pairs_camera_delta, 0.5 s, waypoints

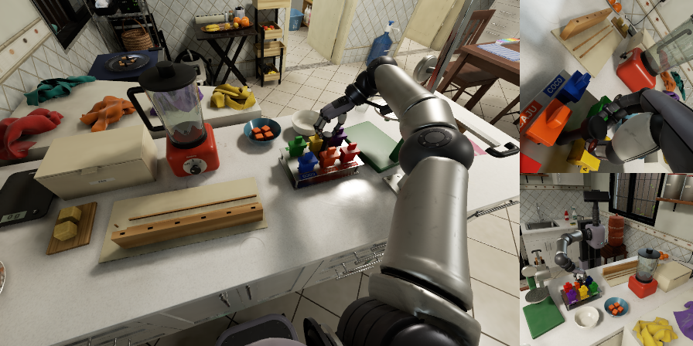R 209 -122 636, 1 63 78, -99 10 -7, 24, tips 13 22 104, 20 60 105, 5 57 105, -9 34 54. Base. Head -16 50. Camera 563, 0 -64 -77

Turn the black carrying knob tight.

position x=+1 y=+0 z=+1 rotation rx=+0.5 ry=+21.4 rz=+25.9 grip=-18 thumb thumb_x=+1 thumb_y=+10 thumb_z=-2 index index_x=+0 index_y=-6 index_z=-1 middle middle_x=+0 middle_y=-5 middle_z=-1 ring ring_x=+0 ring_y=+0 ring_z=-3 | base forward=+0 left=+0 turn_left=+0.0
